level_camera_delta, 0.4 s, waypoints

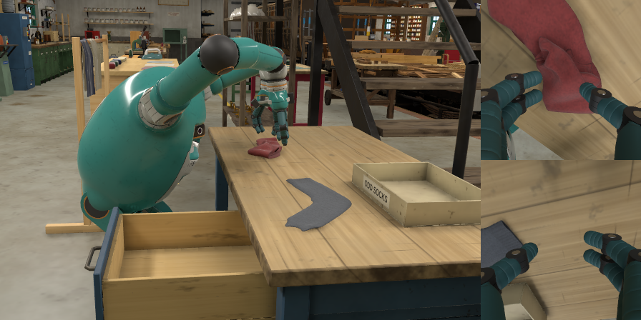R 138 311 1484, 17 99 2, 1 -3 100, 51, tips 0 -35 145, 12 33 146, -12 33 146. L 102 338 1739, -1 100 4, 78 4 -62, 41, tips 0 30 145, 12 -28 147, -12 -28 146. Base. Camera 1240, 0 25 97, 100 -2 0

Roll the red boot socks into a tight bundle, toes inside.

R500500500500500500501t500500500i500500500m500500500 L495500484506550502501t500501501i500500500m500500500 B500500500
